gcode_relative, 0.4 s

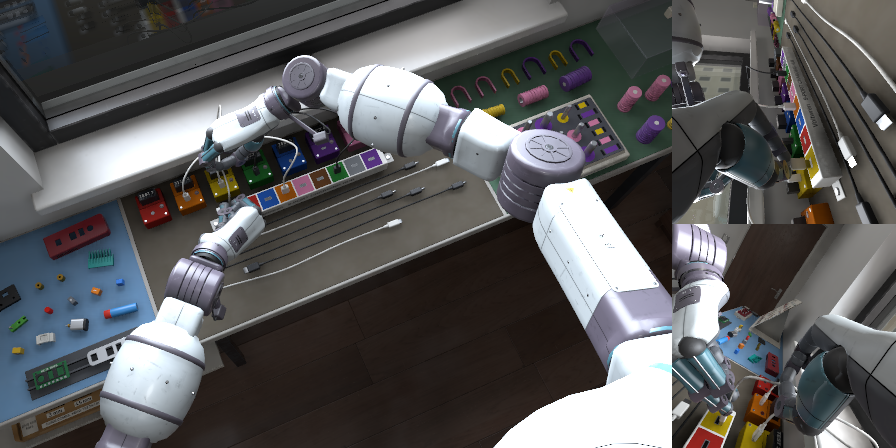R 772 142 144, 0 48 -88, 0 88 48, 0, tips 24 50 134, 28 65 136, 9 56 79. L 710 153 77, 79 6 -61, -15 98 -10, 0, tips 18 -51 153, 24 -72 156, 9 -56 79. Base. Camera 148 151 1299, 34 -14 -93, -39 -92 0

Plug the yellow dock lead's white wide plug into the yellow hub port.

T1 G91 G1 X0.1 Y-0.8 Z0.1
T2 G91 G1 X0.4 Y-0.5 Z3.2 A0.0 B0.0 C0.0 S0.4
